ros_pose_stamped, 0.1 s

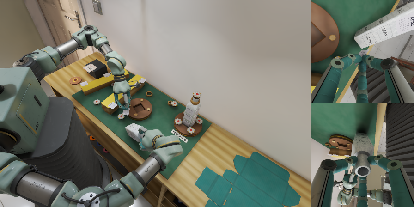R 537 -95 195, -29 65 -70, -96 -17 24, 23, tips 0 -19 146, 17 11 146, -17 11 146. L 461 119 160, 9 -50 -86, 30 -81 50, 1, tips 0 8 146, 8 -5 147, -7 -4 146. Base. Camera 492 -510 898, 14 65 -75, 99 -16 4
right_pose: {position: {x: 0.5371, y: -0.0955, z: 0.1951}, orientation: {x: -0.677, y: 0.628, z: 0.353, w: 0.152}}
right_gripper: {position: 0.0229}
right_thumb: {thumb_x: 0.0000, thumb_y: -0.0187, thumb_z: 0.1456}
right_index: {index_x: 0.0166, index_y: 0.0106, index_z: 0.1457}
right_middle: {middle_x: -0.0165, middle_y: 0.0114, middle_z: 0.1461}
left_pose: {position: {x: 0.4610, y: 0.1186, z: 0.1599}, orientation: {x: 0.952, y: 0.158, z: 0.002, w: 0.263}}
left_gripper: {position: 0.0007}
left_thumb: {thumb_x: 0.0000, thumb_y: 0.0077, thumb_z: 0.1463}
left_index: {index_x: 0.0077, index_y: -0.0051, index_z: 0.1467}
left_middle: {middle_x: -0.0072, middle_y: -0.0037, middle_z: 0.1460}
base: {forward: 0.0000, left: 0.0000, turn_left: 0.000}

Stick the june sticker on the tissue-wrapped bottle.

right_pose: {position: {x: 0.5368, y: -0.0953, z: 0.1949}, orientation: {x: -0.677, y: 0.627, z: 0.353, w: 0.152}}
right_gripper: {position: 0.0080}
right_thumb: {thumb_x: 0.0020, thumb_y: -0.0007, thumb_z: 0.1366}
right_index: {index_x: -0.0066, index_y: -0.0038, index_z: 0.1299}
right_middle: {middle_x: 0.0092, middle_y: -0.0014, middle_z: 0.1294}
left_pose: {position: {x: 0.4678, y: 0.0886, z: 0.1656}, orientation: {x: 0.875, y: 0.317, z: -0.024, w: 0.365}}
left_gripper: {position: 0.0000}
left_thumb: {thumb_x: 0.0000, thumb_y: 0.0049, thumb_z: 0.1449}
left_index: {index_x: 0.0033, index_y: -0.0023, index_z: 0.1445}
left_middle: {middle_x: -0.0035, middle_y: -0.0025, middle_z: 0.1441}
base: {forward: 0.0001, left: 0.0000, turn_left: 0.000}
